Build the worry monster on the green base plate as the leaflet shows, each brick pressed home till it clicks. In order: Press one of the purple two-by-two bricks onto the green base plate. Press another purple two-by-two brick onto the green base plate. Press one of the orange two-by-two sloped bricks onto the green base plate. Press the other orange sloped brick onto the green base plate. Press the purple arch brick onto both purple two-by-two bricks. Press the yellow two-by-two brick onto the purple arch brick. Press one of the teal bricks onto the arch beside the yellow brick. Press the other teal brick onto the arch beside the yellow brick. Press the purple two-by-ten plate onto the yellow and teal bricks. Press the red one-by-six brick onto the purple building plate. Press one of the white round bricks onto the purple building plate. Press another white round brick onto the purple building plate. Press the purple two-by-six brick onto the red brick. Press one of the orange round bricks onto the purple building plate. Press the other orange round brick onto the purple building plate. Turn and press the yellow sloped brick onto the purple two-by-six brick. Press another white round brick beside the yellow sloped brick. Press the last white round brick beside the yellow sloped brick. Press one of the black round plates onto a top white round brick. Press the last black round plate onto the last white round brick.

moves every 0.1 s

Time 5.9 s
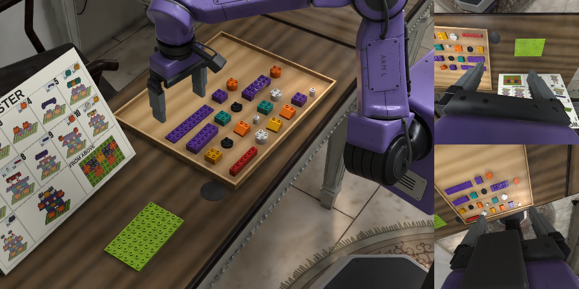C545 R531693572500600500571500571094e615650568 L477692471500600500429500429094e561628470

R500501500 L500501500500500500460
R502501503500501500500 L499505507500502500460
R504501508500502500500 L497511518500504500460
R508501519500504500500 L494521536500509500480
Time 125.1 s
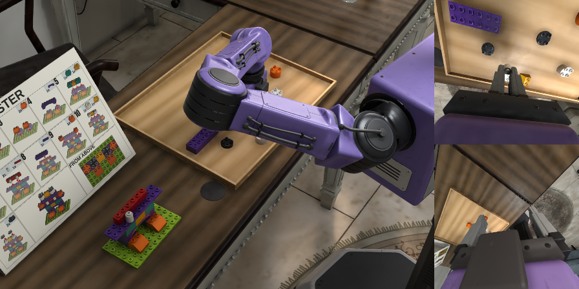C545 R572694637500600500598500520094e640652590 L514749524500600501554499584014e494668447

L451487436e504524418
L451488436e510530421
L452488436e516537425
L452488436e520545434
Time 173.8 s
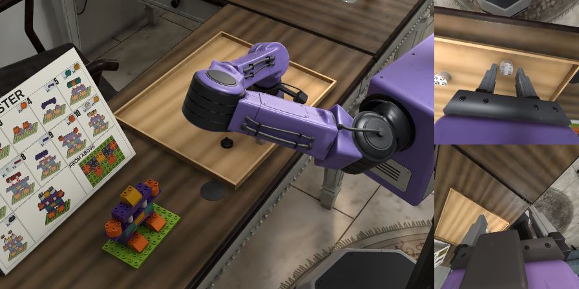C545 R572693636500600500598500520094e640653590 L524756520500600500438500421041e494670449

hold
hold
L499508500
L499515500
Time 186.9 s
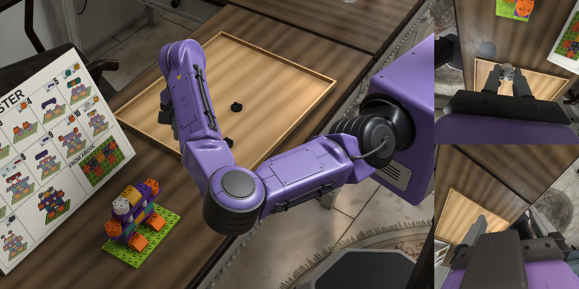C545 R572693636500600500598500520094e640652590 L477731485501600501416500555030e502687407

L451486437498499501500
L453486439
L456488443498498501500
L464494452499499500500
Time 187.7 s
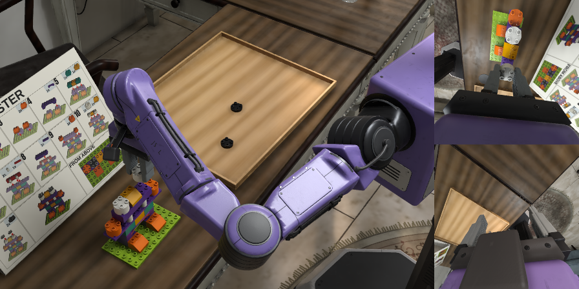C545 R572693636500600500598500520094e641652590 L456728458500600500416500554030e508700398

L499508499
hold
hold
hold
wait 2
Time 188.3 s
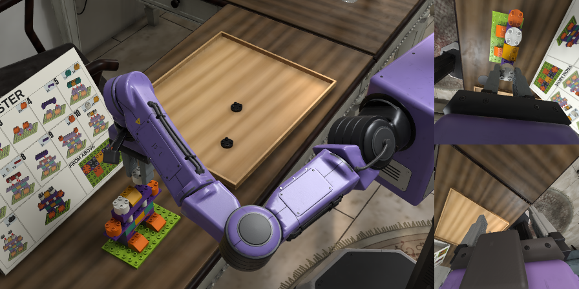C545 R572693637500600500598500520094e641652590 L456729458500600500416500554030e509701398

L499506502497499500500
L498511502494499499500
L498516502491499499500
L499517501491499498500
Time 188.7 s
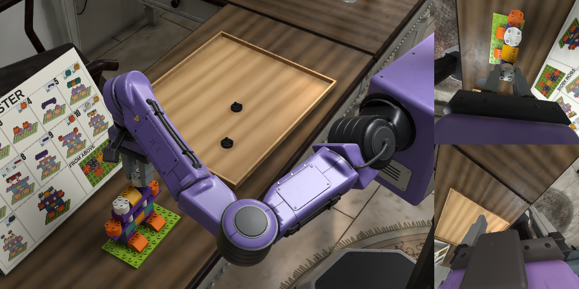C545 R572693637500600500598500520094e641652590 L455733458501600493415505553030e507699399

L500515501
L500510500
L500506498
L501503496
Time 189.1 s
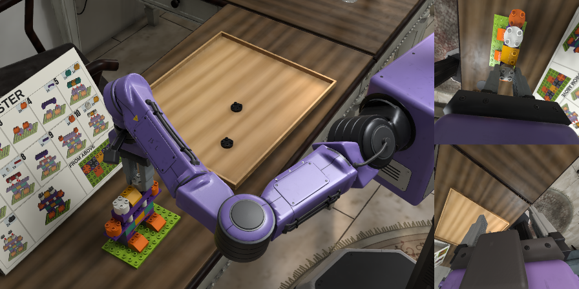C545 R572693637500600500598500520094e641652590 L455736458502599490415508552030e506697400

L501503497506500502500
L501503498511500503500
L500506499
L500509499506500501500
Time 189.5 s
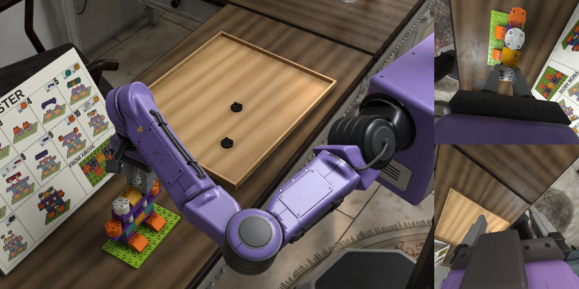C545 R572693637500600500598500520094e640652590 L456736458500600498415501552030e509703397

L500511499
L500512499
hold
hold
hold
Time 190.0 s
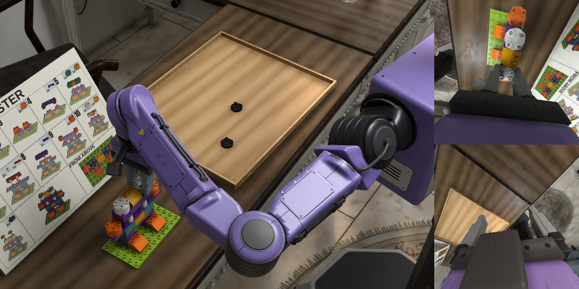C545 R573694637500600500598500520094e641652590 L456737457499600500415499553030e510704397

hold
L500506499
L500503499
L500502499
L500502499500500500511
hold
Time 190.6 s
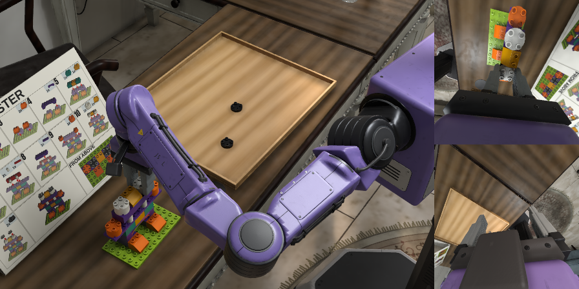C545 R572694637500600500598500520094e641652590 L456737457499600500415499552032e510704397

hold
hold
hold
hold
L501491502
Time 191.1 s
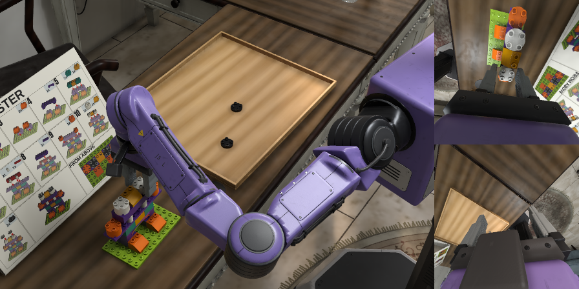C545 R572693637500600500598500520094e640652590 L456737457499600500415499552041e510704397

L503481506
L511476521
L522480538
L532490555
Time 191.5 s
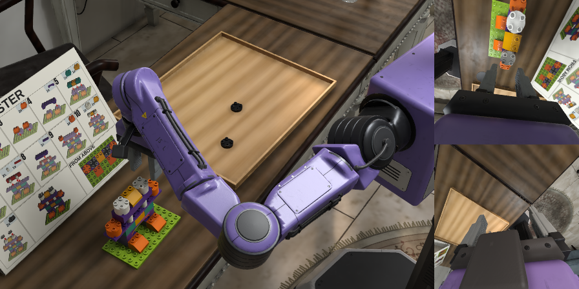C545 R572693636500600500598500520094e641652590 L458731463499600500415499552041e508700399

L537500564
L540510569500501499500
L541517569
L541520569
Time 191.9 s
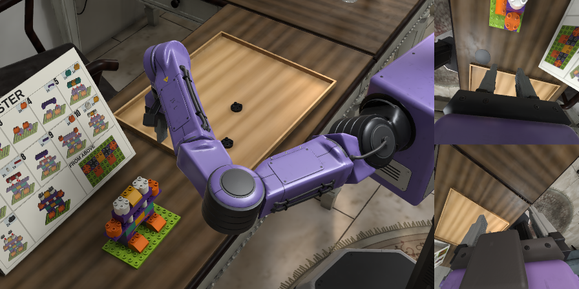C545 R572693637500600500598500520094e641652590 L471732484499600499415500553041e502687407

L541522569e481463549
L540523570e482468556
L540523570e484474562
L540523570
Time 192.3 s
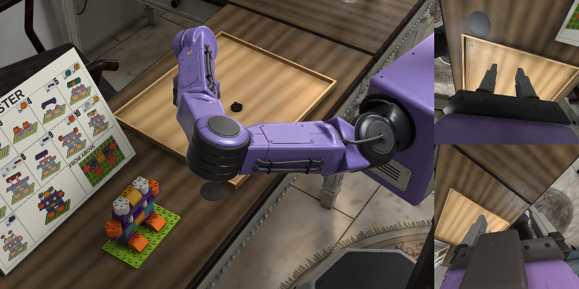C545 R572693637500600500598500520094e640652590 L485739510500600499415500553041e495675425

L540523570
L541523570
L541523569e502492574
L539522567e506498571
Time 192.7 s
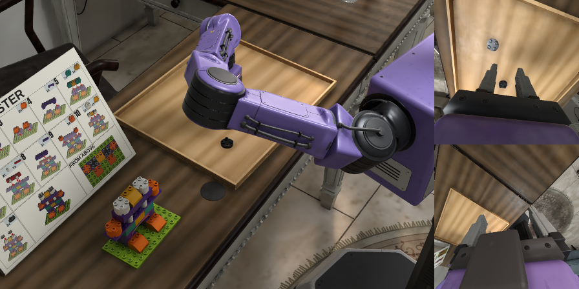C545 R572693637500600500598500520094e641652590 L497746530500600499415500553041e494669450

L536522562e509504566
L530521551
L522520538
L513517523
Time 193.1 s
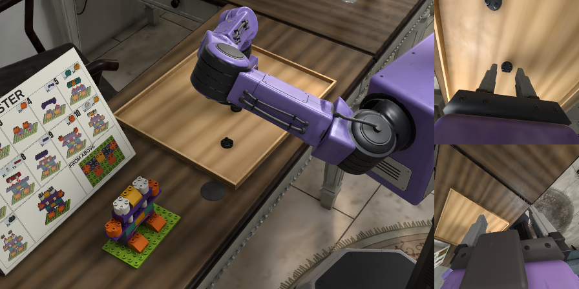C545 R572694637500600500598500520094e641652590 L508752547500600499415500553041e497671469

L505515511
L501512503
hold
L500504500
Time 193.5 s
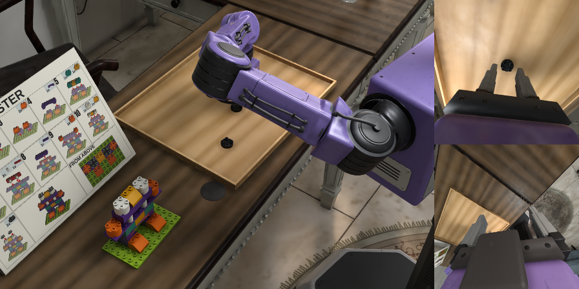C545 R572693637500600500598500520094e641652590 L509756550500600500415500553041e497673473

hold
L500502500
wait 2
L499510500
L499518500
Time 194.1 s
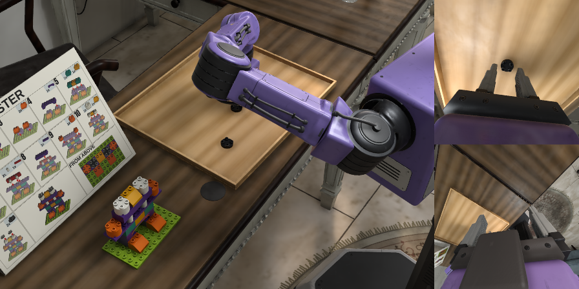C545 R572693637500600500598500520094e641652590 L509757550500600500415500553041e497673473

L499522500
L499520500
L499513500e498508500
L500508500500501500460e498506499
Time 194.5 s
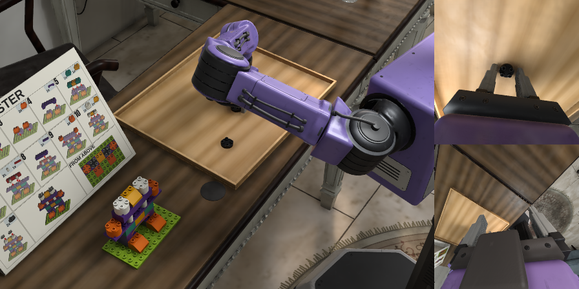C545 R572694637500600500598500520094e641652590 L509764550500600500415500553041e497676474

Le499503499
L500501500
hold
hold
hold
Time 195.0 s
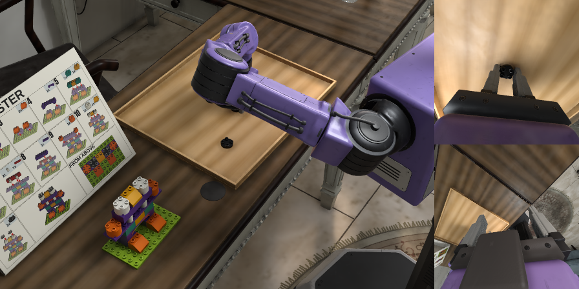C545 R572693637500600500598500520094e640652590 L508764550500600500416500554030e497677474

L500490500
L499478497
L491466485
L482461469
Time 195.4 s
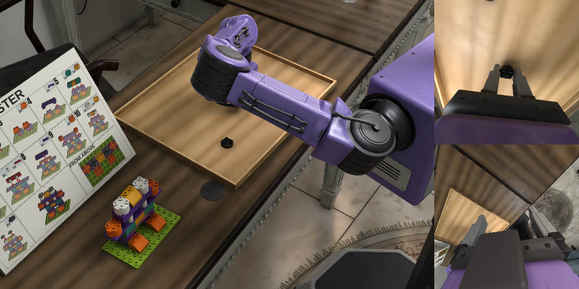C545 R572694637500600500598500520094e640652590 L507757548500600500416499554030e497674472

L472464452e490484441
L464469439e489493429
L460475431e492501423
L458478428e498505422
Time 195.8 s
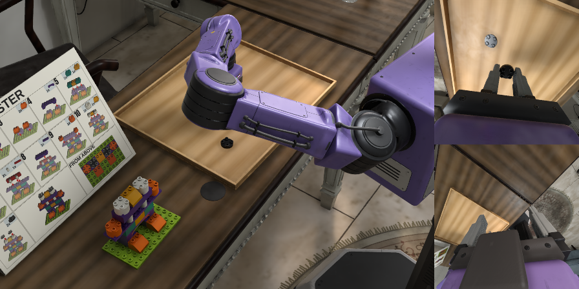C545 R572693636500600500598500520094e640652590 L496746529500600501416499554030e493670450

L459479428e503512423
L459479428
L459478428
L459479428
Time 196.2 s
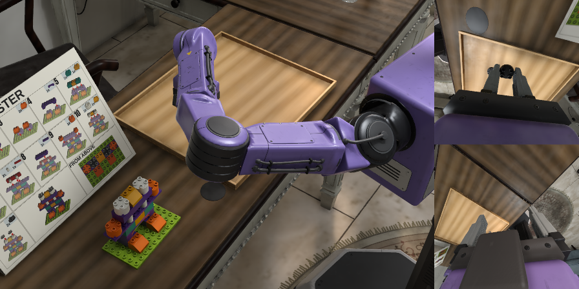C545 R572693637500600500598500520094e640652590 L482738505500600501416499554030e495676425

L459478428
L458479428
L458481428
L458483428
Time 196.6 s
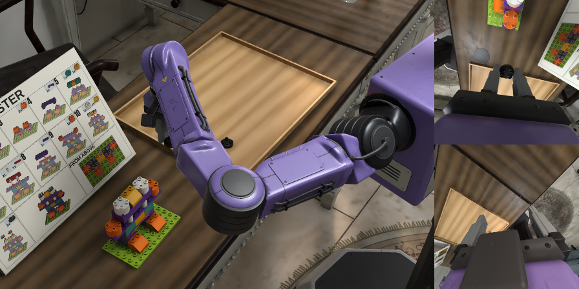C545 R572693637500600500598500520094e640652590 L469731482500600501416499554030e502687407

L458488427
L457491426
L458494428
L461497432499499500500
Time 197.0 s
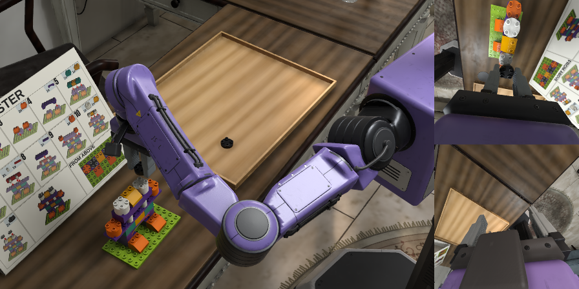C545 R572693636500600500598500520094e640652590 L455727458500600501416500554030e507699399

L467501444
L475506457
L485510474
L492512487
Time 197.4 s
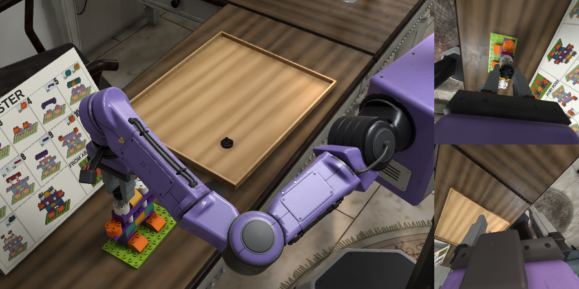C545 R572693636500600500598500520094e641652590 L447729445501600501415500553030e510704397

L497510496
L499508499
hold
hold
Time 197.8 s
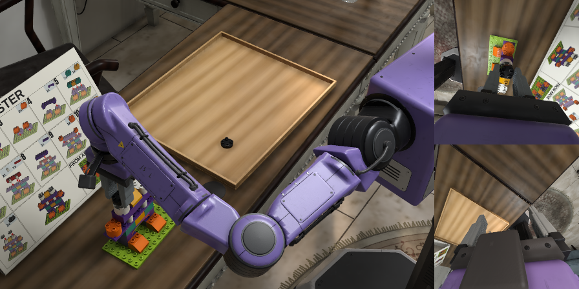C545 R572693637500600500598500520094e640652590 L447731444500600500415500553030e510705397

hold
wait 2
L501502498505500502500
L501503496510500503500e512515492
L502505496511500503500e513515491
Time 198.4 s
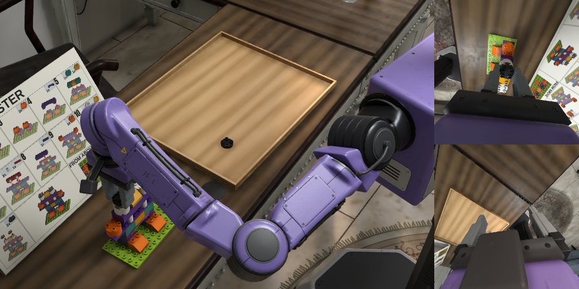C545 R572694637500600500598500520094e640652590 L447731444498600507415495553030e512707396

L501506497e508506494
L500505501
L499503504499500500500
L499503504493500499500
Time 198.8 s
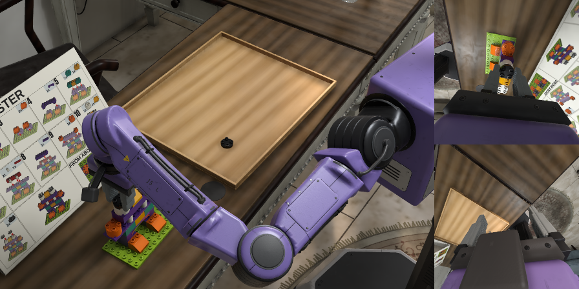C545 R572693637500600500598500520094e641652590 L447732444497599510416492553030e514709395

L499504503489500498500
L500506501490500498500
L500509501
L500510500
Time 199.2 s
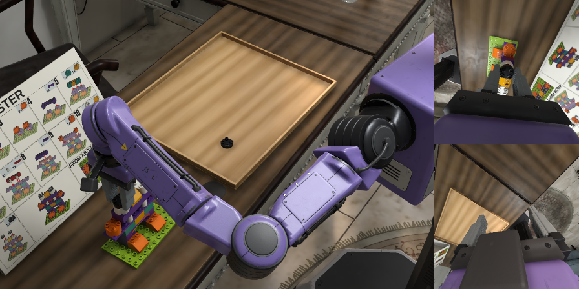C545 R572693637500600500598500520094e641652590 L447733444499600500415499553030e511704396

L500512500
L500510500500500499500
hold
hold
L500510500
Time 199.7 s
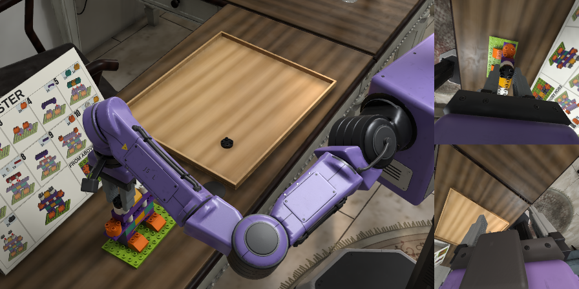C545 R573693637500600500598500520094e641652590 L447734444499600500415499553030e511704396

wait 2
L500506500
L500503500
L500502500
L500502500500500499511
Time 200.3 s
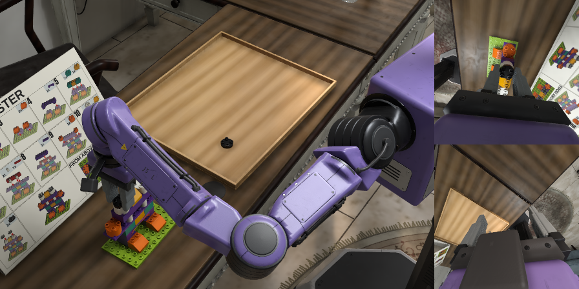C545 R572693637500600500598500520094e641652590 L447734444499600499415500553030e511704396

hold
hold
hold
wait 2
L503492503
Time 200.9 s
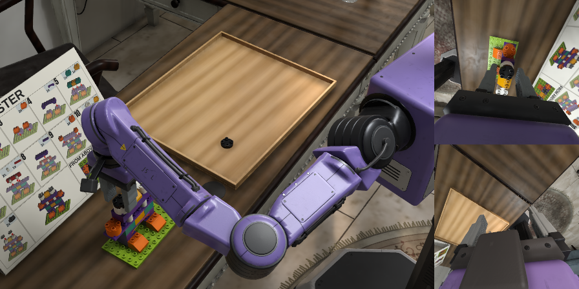C545 R572693637500600500598500520094e641652590 L447734444500600500415500553041e511704396

L507484509
L517481523500501500500
L529485538500502500500
L539492551500503500500
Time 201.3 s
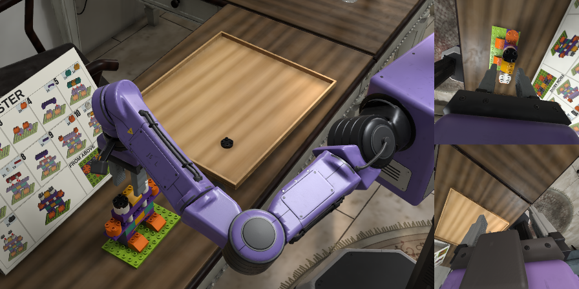C545 R572693636500600500598500520094e641652590 L453728452499600500416500554041e510702397

L545498559500503500500
L548504562500504499500
L549510563500504499500
L549518562501505499500
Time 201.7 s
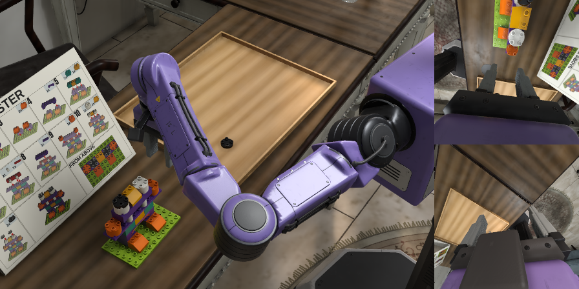C545 R572693636500600500598500520094e641652590 L466728470499600499418500557041e506696400

L548526561501505499500
L547531560501505499500
L546534559501504499500
L545535559501504500500
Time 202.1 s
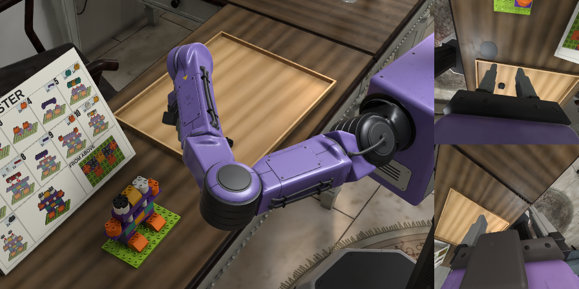C545 R572693636500600500598500520094e641652590 L484738492500600499421501562041e500687409

L545535558501504500500
L543534556502504500500
L541532551502503499500e486481555
L533529542e489491547
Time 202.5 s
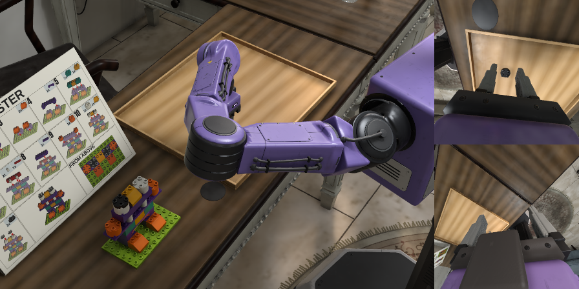C545 R572694637500600500598500520094e641652590 L497749510500600499424501565041e494677427

L524526531
L513521518
L506517509
L502512503
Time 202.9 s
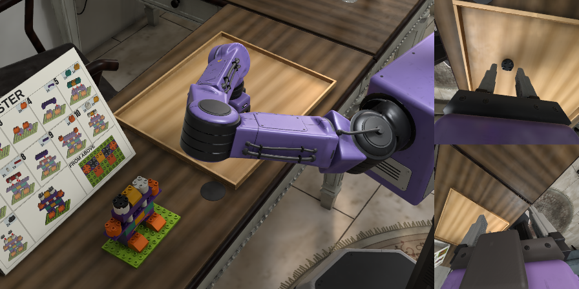C545 R572693637500600500598500520094e641652590 L502755516500600499424501565041e492677437

L500509501
hold
hold
hold
hold
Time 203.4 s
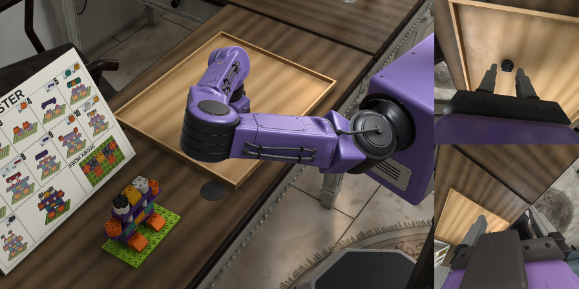C545 R572693637500600500598500520094e641652590 L502757516500600500424500565041e492677437

L500509500500501500500
L499517501
L499522501
L499520501
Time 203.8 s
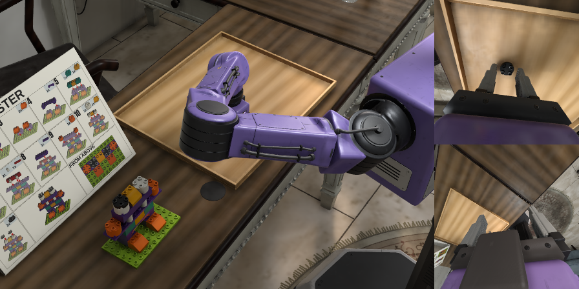C545 R572693637500600500598500520094e641652590 L502762517500600500425500566041e491678438

L499513500
L500507500500500500460
hold
L500501500
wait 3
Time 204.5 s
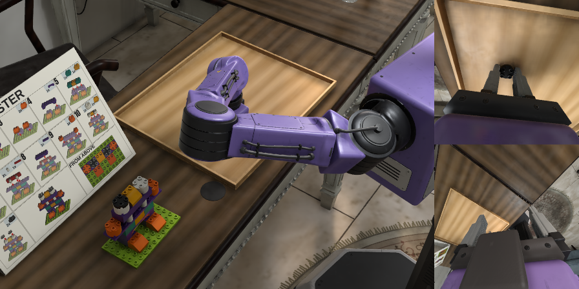C545 R572693637500600500598500520094e641652590 L502764516500600500425501566030e491679439

L500490500
L498479498
L491465489e505494475
L482458476500499500500
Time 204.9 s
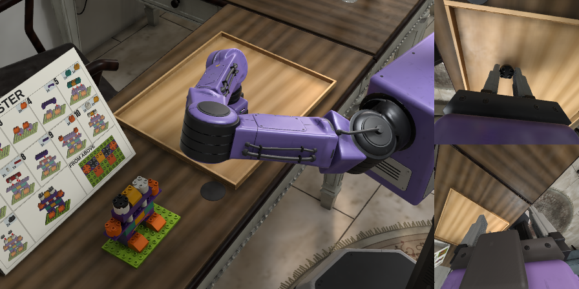C545 R572694637500600500598500520094e641652590 L500756515500600500425500566030e492678437

L470456461500497500500
L461459450500496500500
L456463444499496500500
L454465441499496500500
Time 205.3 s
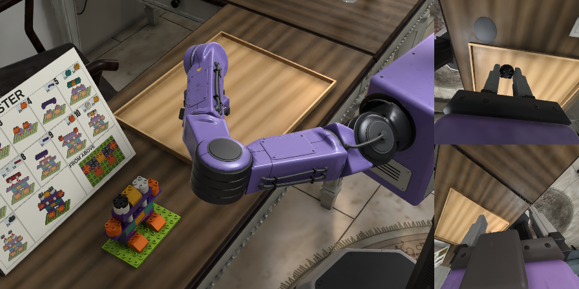C545 R572693636500600500598500520094e640652590 L488742499500600501422499563030e497681418

L454466441498495500500
L453467440498494500500
L453469440498494500500
L452472439499495500500
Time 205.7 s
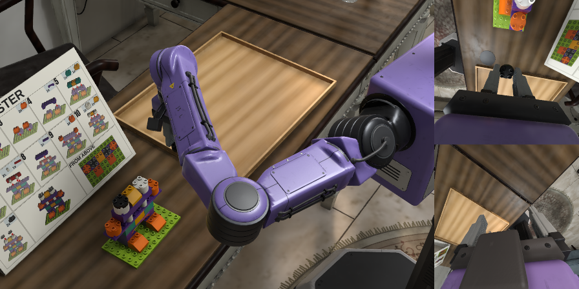C545 R572693637500600500598500520094e640652590 L473731480500600501418500558030e503691404

L453478439499495500500
L455485442499496501500
L462494451
L471502463498498501500
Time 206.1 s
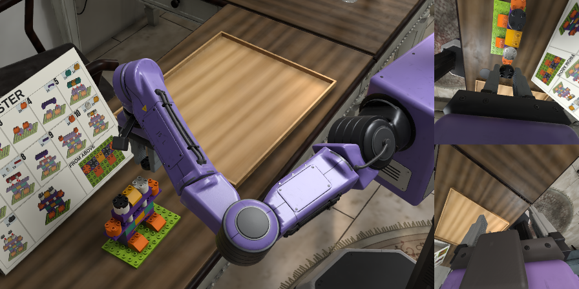C545 R572693636500600500598500520094e641652590 L460726463500600501416499555030e507698399

L482508478
L491511489499499500500
L497510497
L499508499
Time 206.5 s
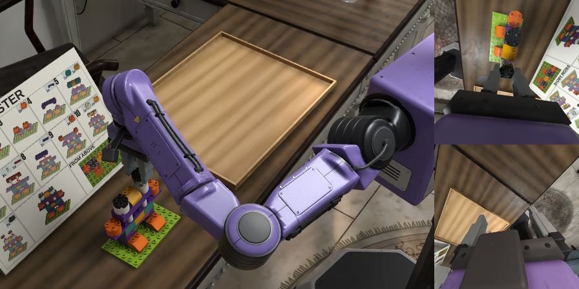C545 R572693637500600500598500520094e641652590 L455728458500600500416500554030e508700398

hold
hold
hold
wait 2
L500505502494500499500
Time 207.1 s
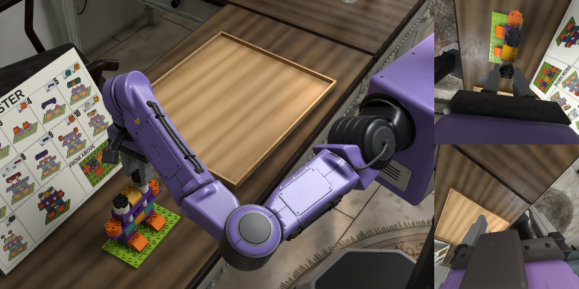C545 R572693637500600500598500520094e641652590 L455729458500600500416500554030e508701398

L500509503489501497500
L500511503488501497500
L500509502
L500506499
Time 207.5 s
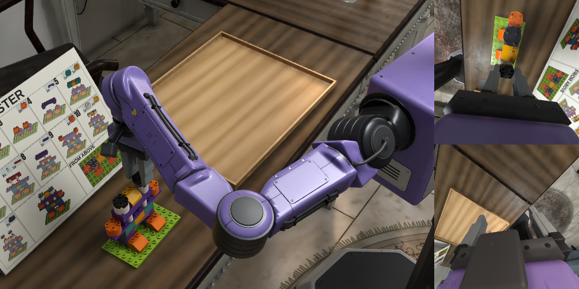C545 R572694637500600500598500520094e641652590 L455732459503599489416509554030e506696401

L501503496501500501500
L501503496507500502500
L501503498511500503500
L500506499510500502500
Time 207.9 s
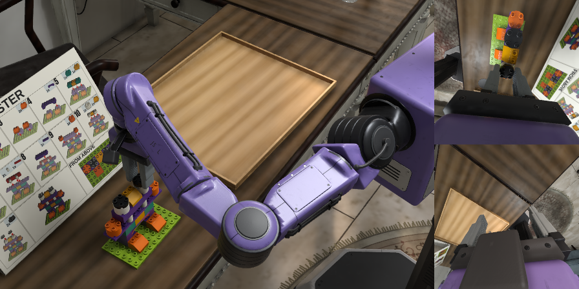C545 R572693637500600500598500520094e641652590 L456733458501600496416503554030e508699399

L500509499506500501500
L500510500
L500512500
hold
